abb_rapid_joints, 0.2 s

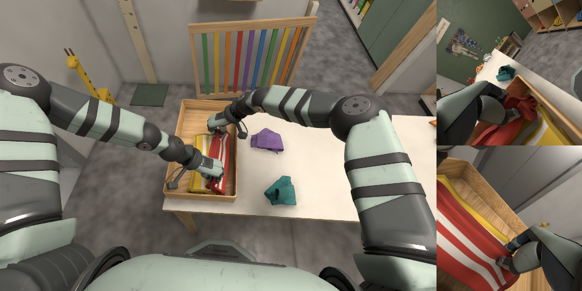R joints 96 7 54 68 19 -26 -95, 544 49 80, 0 1 -100, 11 99 1, 4, tips 13 24 105, 18 41 105, 5 41 106, -11 39 102. L joints 109 30 36 120 3 -2 -101, 367 40 79, 1 -8 -100, -2 100 -8, 4, tips 14 -29 105, 20 -46 106, 4 -45 106, -11 -40 103. Torso joints 747. Base. Head 5 58. Camera 124 6 686, 52 4 -85, 9 -100 0
T_ROB_R: MoveAbsJ [95.6,7.2,54.1,67.9,18.9,-25.8,-94.6], vmax, fine, tool0;
T_ROB_R: g_MoveTo 4.3;
T_ROB_R: Set_thumb [13.5,24.4,104.7];
T_ROB_R: Set_index [18.1,41.2,105.2];
T_ROB_R: Set_middle [5.4,41.3,105.7];
T_ROB_R: Set_ring [-10.7,38.8,102.3];
T_ROB_L: MoveAbsJ [109.3,30.2,36.1,120.4,2.8,-1.6,-100.5], vmax, fine, tool0;
T_ROB_L: g_MoveTo 3.5;
T_ROB_L: Set_thumb [13.5,-29.0,105.0];
T_ROB_L: Set_index [19.5,-45.6,105.8];
T_ROB_L: Set_middle [3.8,-44.7,105.8];
T_ROB_L: Set_ring [-10.6,-40.5,103.3];
Set_torso [747.4];
Set_base [0.0,0.0,0.0];
Set_head [4.9,58.0];

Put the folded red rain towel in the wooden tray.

T_ROB_R: MoveAbsJ [94.4,4.8,54.1,65.7,18.7,-25.5,-93.9], vmax, fine, tool0;
T_ROB_R: g_MoveTo 0.0;
T_ROB_R: Set_thumb [15.9,56.5,90.5];
T_ROB_R: Set_index [15.7,22.1,95.1];
T_ROB_R: Set_middle [4.0,31.0,99.9];
T_ROB_R: Set_ring [-10.4,39.1,101.7];
T_ROB_L: MoveAbsJ [108.7,32.9,35.3,120.3,3.2,-2.6,-103.2], vmax, fine, tool0;
T_ROB_L: g_MoveTo 0.0;
T_ROB_L: Set_thumb [16.4,-60.8,89.4];
T_ROB_L: Set_index [15.7,-27.3,96.7];
T_ROB_L: Set_middle [4.0,-35.2,100.6];
T_ROB_L: Set_ring [-10.7,-38.7,102.6];
Set_torso [748.3];
